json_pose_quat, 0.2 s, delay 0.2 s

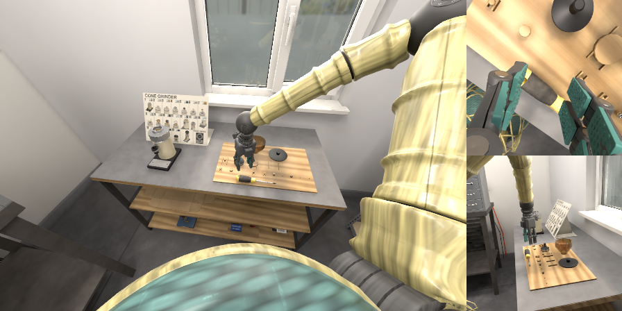R 609 -202 107, 1 1 -100, 2 -100 -1, 50. Camera 129 -22 665, 69 -18 -70, -26 -97 0
{"arm": {"position": [0.609, -0.202, 0.107], "rotation": [0.004, -1.000, -0.012, -0.004], "gripper": 0.050}}

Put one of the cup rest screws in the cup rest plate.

{"arm": {"position": [0.577, -0.297, 0.104], "rotation": [0.002, -0.990, 0.142, -0.005], "gripper": 0.045}}
